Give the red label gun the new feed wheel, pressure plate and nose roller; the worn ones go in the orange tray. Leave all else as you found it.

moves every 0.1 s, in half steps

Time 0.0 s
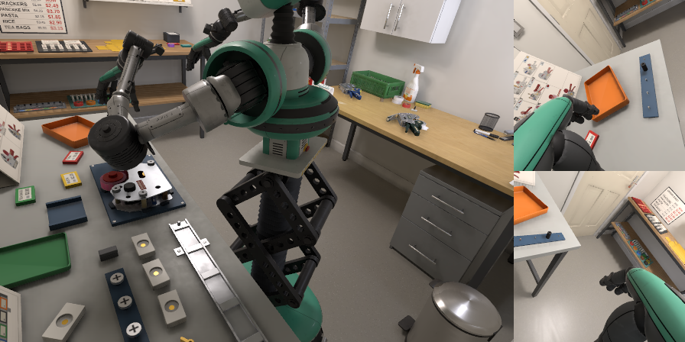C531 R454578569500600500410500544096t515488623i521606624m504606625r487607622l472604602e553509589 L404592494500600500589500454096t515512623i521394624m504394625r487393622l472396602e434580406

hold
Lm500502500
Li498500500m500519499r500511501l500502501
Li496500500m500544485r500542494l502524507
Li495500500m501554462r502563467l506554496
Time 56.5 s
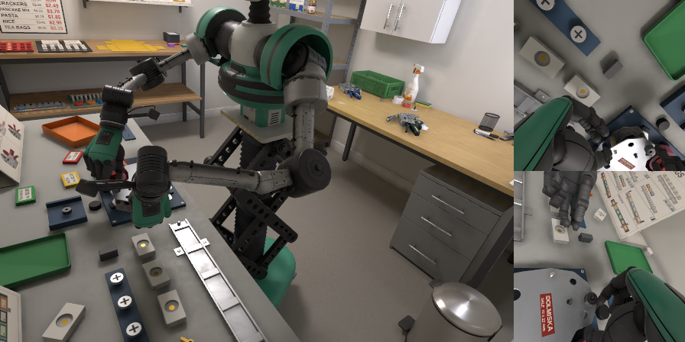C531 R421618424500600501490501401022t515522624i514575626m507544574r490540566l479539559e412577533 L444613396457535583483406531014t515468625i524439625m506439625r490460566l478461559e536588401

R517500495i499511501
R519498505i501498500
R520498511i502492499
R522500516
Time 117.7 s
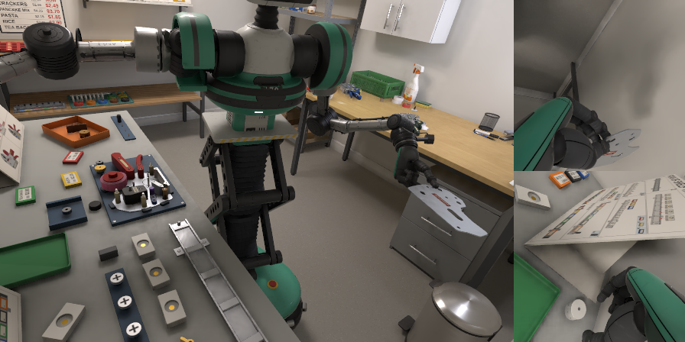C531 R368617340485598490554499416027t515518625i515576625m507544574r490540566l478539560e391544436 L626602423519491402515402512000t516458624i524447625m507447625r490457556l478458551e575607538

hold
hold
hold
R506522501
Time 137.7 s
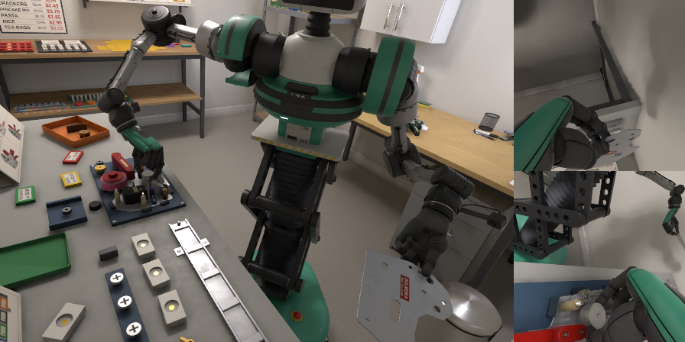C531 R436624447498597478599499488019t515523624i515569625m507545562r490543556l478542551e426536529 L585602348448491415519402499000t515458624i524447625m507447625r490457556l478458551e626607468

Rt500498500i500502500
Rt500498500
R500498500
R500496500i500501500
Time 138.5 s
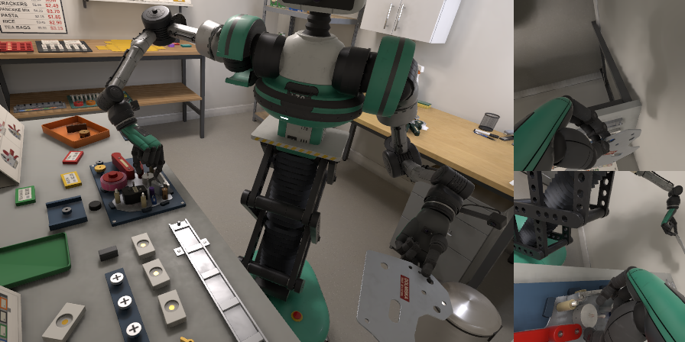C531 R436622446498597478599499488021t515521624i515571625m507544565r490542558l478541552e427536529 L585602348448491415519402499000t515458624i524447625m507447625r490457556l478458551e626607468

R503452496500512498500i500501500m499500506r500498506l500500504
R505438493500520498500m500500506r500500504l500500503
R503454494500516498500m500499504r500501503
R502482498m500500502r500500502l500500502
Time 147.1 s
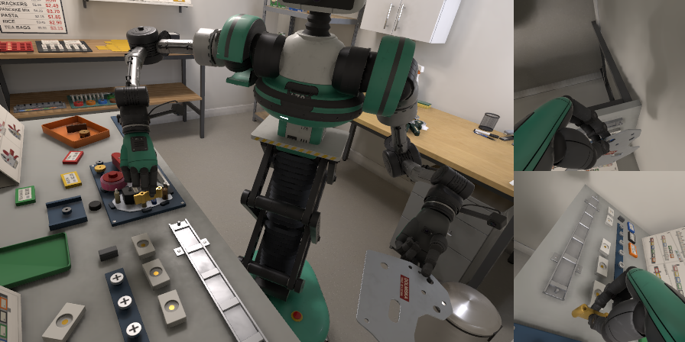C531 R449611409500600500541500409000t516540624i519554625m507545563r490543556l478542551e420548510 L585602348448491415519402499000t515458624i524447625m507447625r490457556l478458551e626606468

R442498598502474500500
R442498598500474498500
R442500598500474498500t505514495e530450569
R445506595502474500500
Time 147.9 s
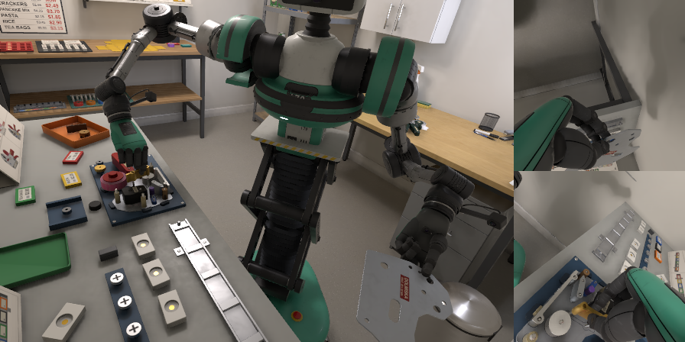C531 R433616437500600500567500426000t517539624i519554625m507545563r490543556l478542551e427534529 L585602348448491415519402499000t515458624i524447625m507447625r490457556l478458551e626607467

hold
R500498502
R500498502498502500500
R499500504486510496500
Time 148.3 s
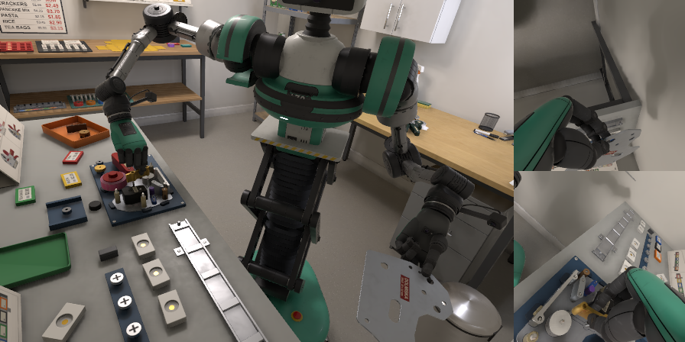C531 R433616437500600498566499425000t517539624i519554625m507545563r490543555l478542551e427534529 L585602348448491415519402499000t515458624i524447625m507447625r490457556l478458551e626607467

R499502506475518492500
R497502508479516495500
hold
hold
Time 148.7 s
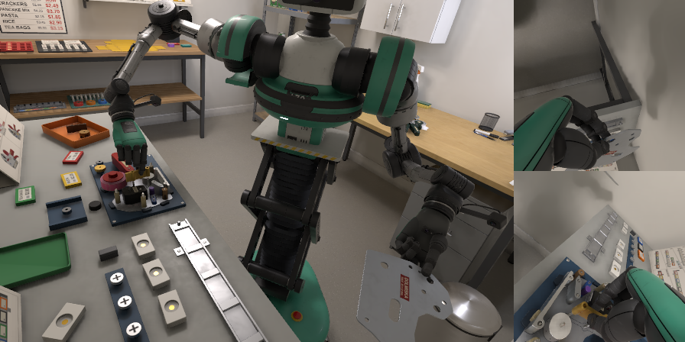C531 R433617438503599487560488421000t517539624i519554625m507545563r490543555l478542551e430532534 L585602349448491415519402499000t515458624i524447625m507447625r490457556l478458551e626607467

hold
R500500500
R502502498502496500500
R502504498
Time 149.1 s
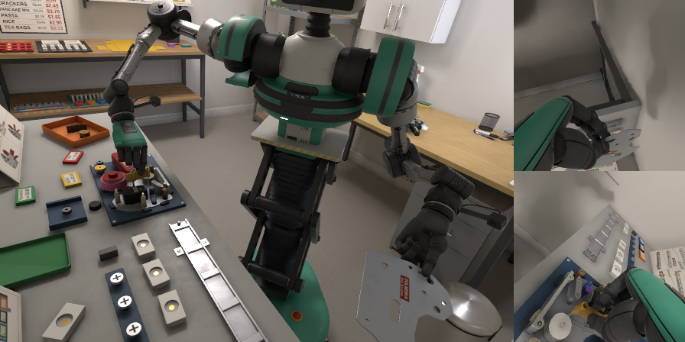C531 R434617437503599488561488421000t517539624i519554625m507545563r490543555l478542551e430532534 L585602348448491415519402499000t515458624i524447625m507447625r490457556l478458551e626607467

R503506496502496500500
R500510498
R500512500
R500512502
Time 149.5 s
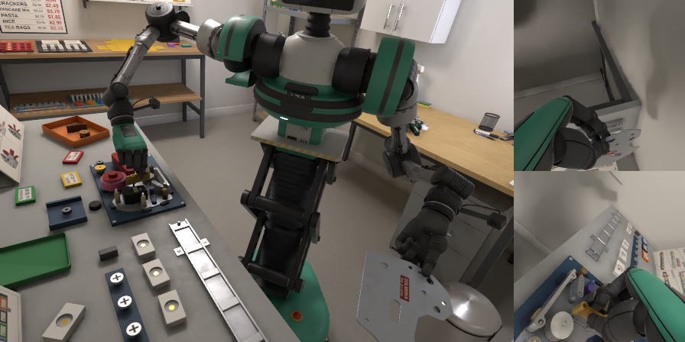C531 R434619437503599488562489422000t518539624i519554625m507545563r490543555l478542551e429533532 L585602348448491415519402499000t515458624i524447625m507447625r490457556l478458551e626607467

R500510502
R500510500
R500512500
R500512500
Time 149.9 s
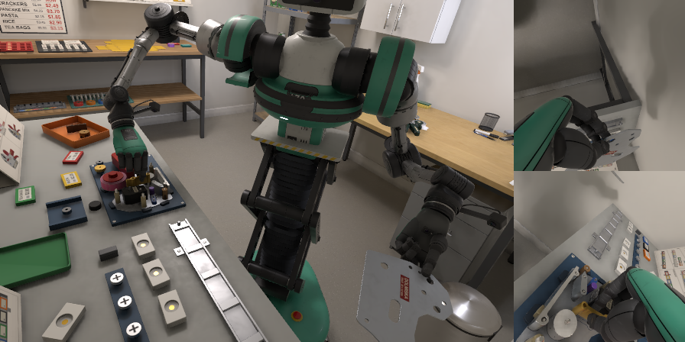C531 R434622437503599488562489422000t518539624i519554625m507545563r490543555l478542551e428534531 L585602348448491415519402499000t515458624i524447625m507447625r490457556l478458551e626607467

R500510502
R500510500
R500512500
R500512500
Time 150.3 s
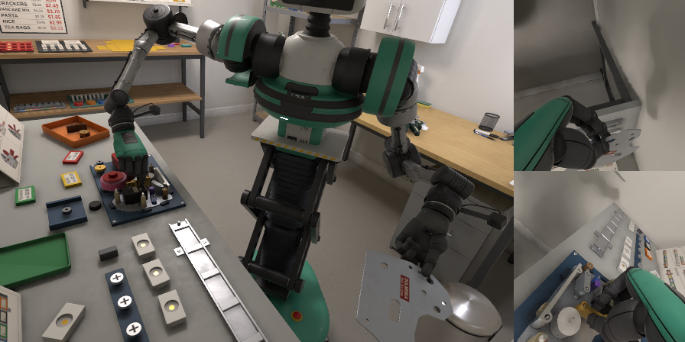C531 R433624437503599488562489422000t518540624i519554625m507545563r490543555l478542551e428535530 L585602348448491415519402499000t515458624i524447625m507447625r490457556l478458551e626607467

R500510502
R500510500
hold
R500498500
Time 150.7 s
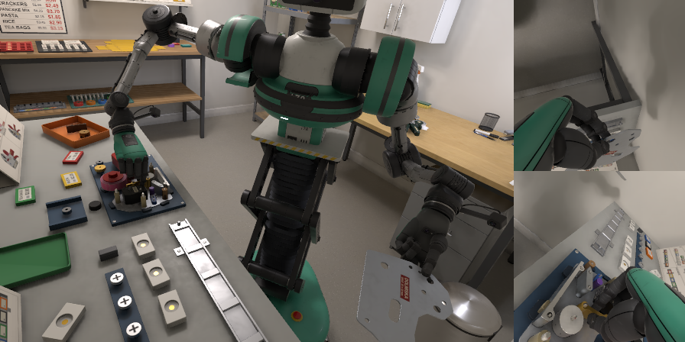C531 R433626437503599488562489422000t518540624i519554625m507545563r490543555l478542551e427536530 L585602348448491415519402499000t515458624i524447625m507447625r490457556l478458551e626607467

hold
hold
hold
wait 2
R502498500t502511496i500487495
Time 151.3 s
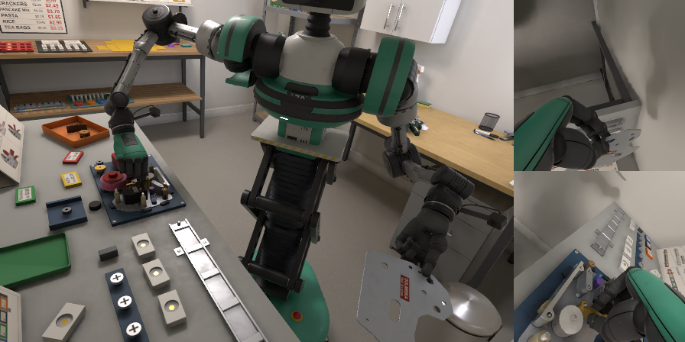C531 R433625437503599488562489422000t518539624i519554625m507545563r490543555l478542551e427535530 L585602348448491415519402499000t515458624i524447625m507447625r490457556l478458551e626607467

Rt501504499i500495499
R500496500t500499500i501500500
Ri501501500
R500494500t500499500i500502500
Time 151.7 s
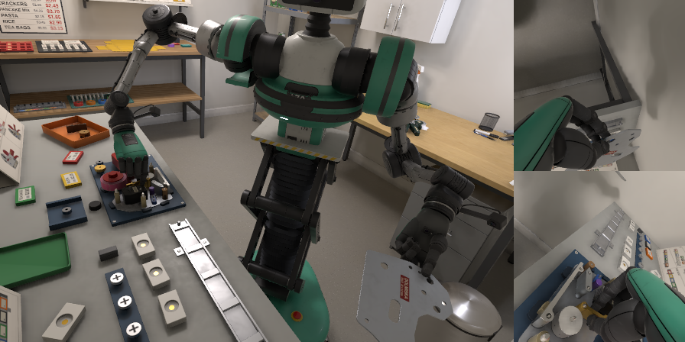C531 R434625437503599488562489422000t517537624i519556626m507545563r490543555l478542551e427535530 L585602348448491415519402499000t515458624i524447625m507447625r490457556l478458551e626607467

R500490500t501498500i500502500
R500484500t500495500i499505500m500500501r500499501l500500501
R500476502500498500500t499495500i498505500m500499505r500498504l500498504
R500464500500484500500t498496500m500498507r500499503l500499503
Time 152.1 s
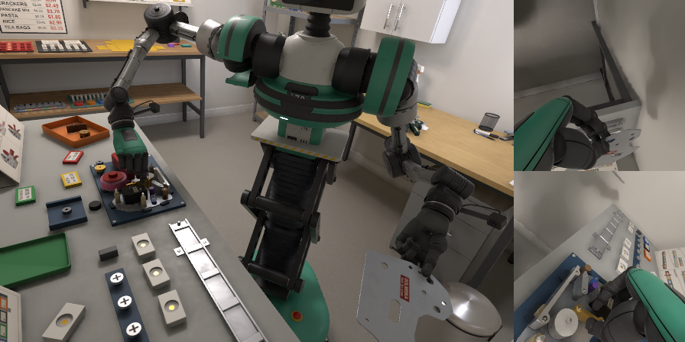C531 R434622437503599488562489422004t517533624i518560626m507545564r490542557l478541552e428534531 L585602348448491415519402499000t515458624i524447625m507447625r490457556l478458551e626607467

R502454498502466502500i498502499m500498508r500499506l501498505
R505454495504452503500m500498504l501500503
R511460494504446503500m500500502l500501503
R522472489504444503500t499500500m500501502r500500502l500500502
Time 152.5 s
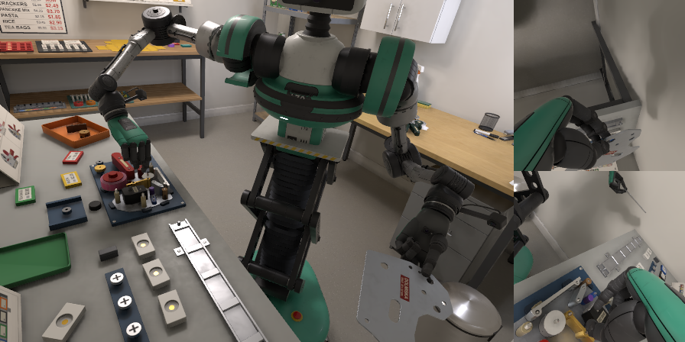C531 R435612437504599491585491448006t516531624i516562625m507543572r490541563l478540557e426536528 L585602348448491415519402499000t515458624i524447625m507447625r490457556l478458551e626607467

R535484485505444505500r500500502
R544492481505444505500
R548498479503444505500m500500501r500500502l501500501
R548500479503444505500r500499501l501500501
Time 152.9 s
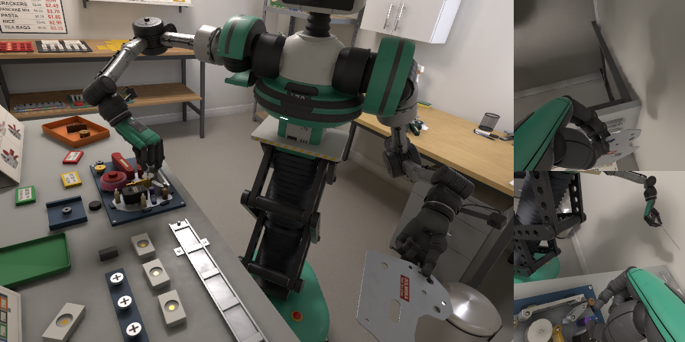C531 R442611434504600494598495480007t515531624i516562625m507543573r490541565l478540559e422543518 L585602348448491415519402499000t515458624i524447625m507447625r490457556l478458551e626607467

R550500479505444505500r500499501
R548502479505444505500
R545506483504444503500
R532518487504446503500
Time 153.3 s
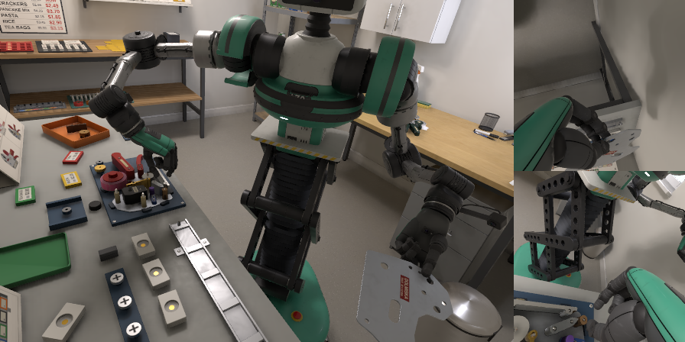C531 R452612429502600498597499524006t515531624i516562625m507543574r490540566l479540559e419551504 L585602348448491415519402499000t515458624i524447625m507447625r490457556l478458551e626607467

R522526491503450505500
R510520498503468505500
R504508501502486502500
R500500502500498500500
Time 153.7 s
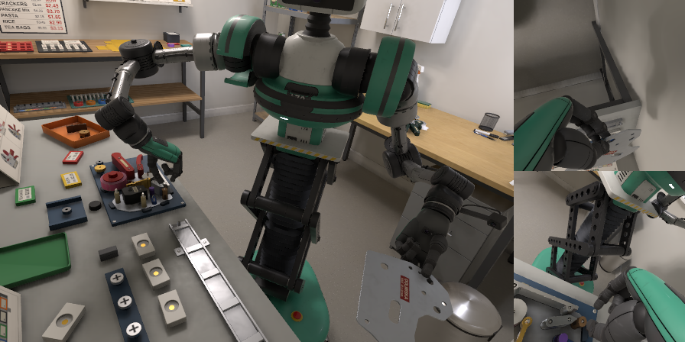C531 R454615429500600500591500542006t515531624i516562625m507543574r490540566l479540559e419555496 L585602348448491415519402499000t515458624i524447625m507447625r490457556l478458551e626607467

hold
R498502500t500496500i499504500
R494520499e500500498
R492536497e501504496
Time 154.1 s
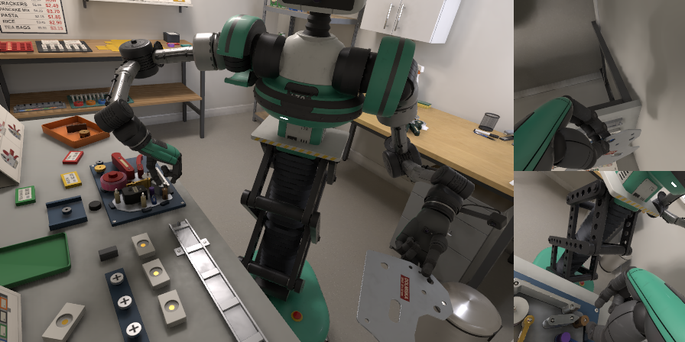C531 R453618429500600500591500542011t515528624i515566625m507543574r490540566l479540559e419556496 L585602348448491415519402499000t515458624i524447625m507447625r490457556l478458551e626607467

R494540497e501506494
R498534500
R498524502
R500518502
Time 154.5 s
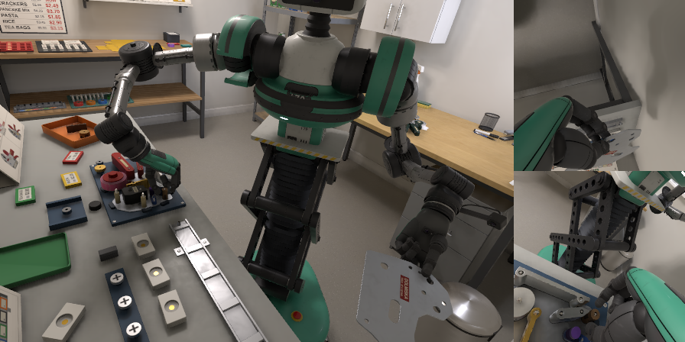C531 R453624428500600500591500542012t515528624i515566625m507543574r490540566l479540559e419557494 L585602348448491415519402499000t515458624i524447625m507447625r490457556l478458551e626607467

R500510500
R500504500
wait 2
R500500498t500503500i500499500
Rt500506500i500493500
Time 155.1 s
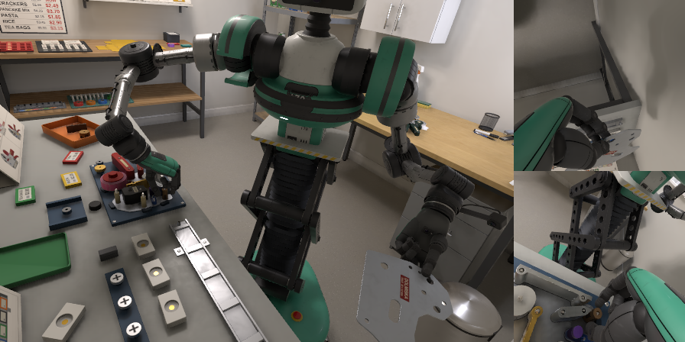C531 R453625428500600500591500542010t515529624i515565625m507543574r490540566l479540559e419558494 L585602348448491415519402499000t515458624i524447625m507447625r490457556l478458551e626607467

R500498498i501491500
Rt500505500i500496500
Rt500501500
Rt501504499i501496499r500500499
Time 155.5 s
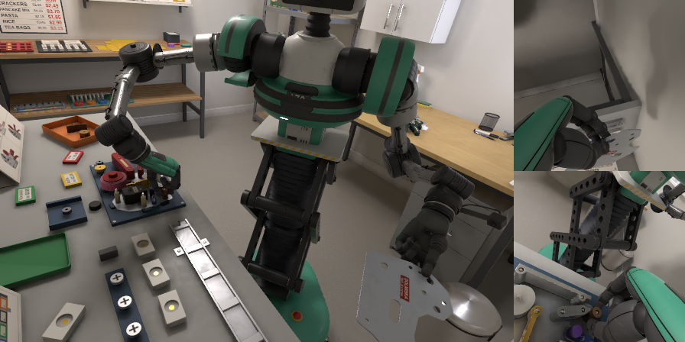C531 R453625428500600500591500542004t515533625i516560625m507543574r490540566l479540559e419558494 L585602348448491415519402499000t515458624i524447625m507447625r490457556l478458551e626607467

R500498500t501506498i501494498m500500497r500500497l500500497
R500494500t501504499i501496499
R500488500t500505499i500496499m500500497r500500497
R500480500m500500497r500500497l500501498
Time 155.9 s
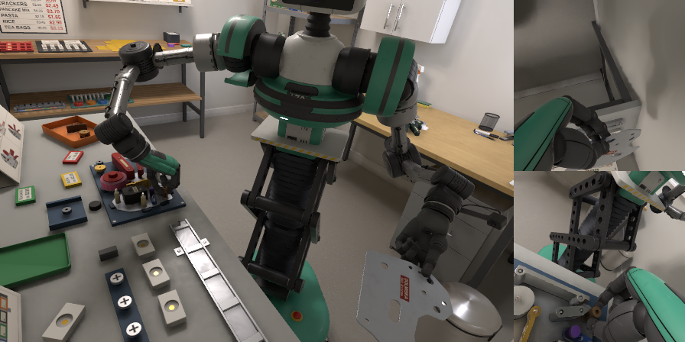C531 R453624428500600500591500542003t515534624i516559625m507543571r490540563l478540557e419557494 L585602348448491415519402499000t515458624i524447625m507447625r490457556l478458551e626607467

R502466500m500500497l501501498
R500452500500502500500t501506498i501494498m500500497r500501498l501501498
R497446504500514500500
R488448512500528500500m500501498r500501498l500500499
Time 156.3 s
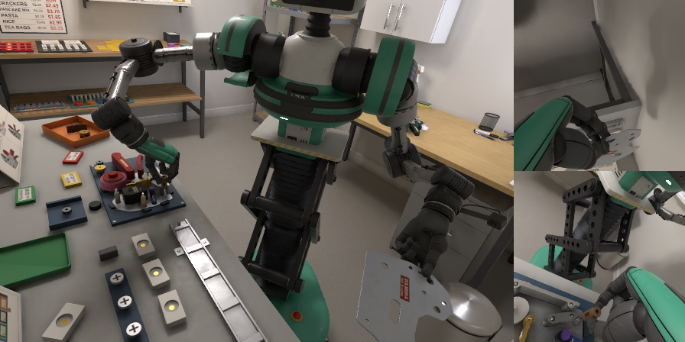C531 R452614428500600500593500536002t515534624i516558625m507544567r490541560l479541554e419555496 L585602348448491415519402499000t515458624i524447625m507447625r490457556l478458551e626607467

R469466530500544500500t500506499i501495499
R450486547500554500500
R438498557500560500500
R436500559500560500500t500504499r500501500
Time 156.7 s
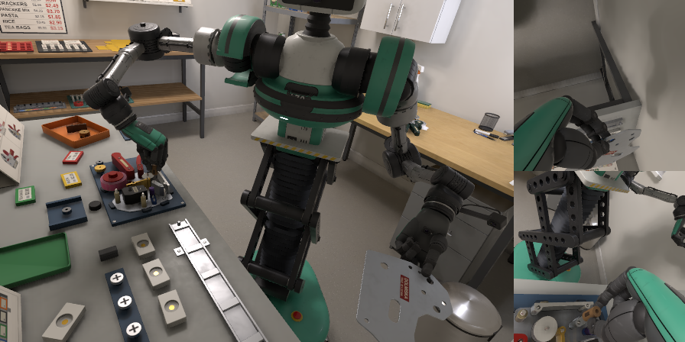C531 R442611438500600500600500499002t515535625i516559626m507545566r490541559l478541554e420546513 L585602348448491415519402499000t515458624i524447625m507447625r490457556l478458551e626607467

R436500557498560500500
R436498557498560500500t500506498i501494498
R436498557500560500500t500505498i500495498
R438498559500558500500e542458569
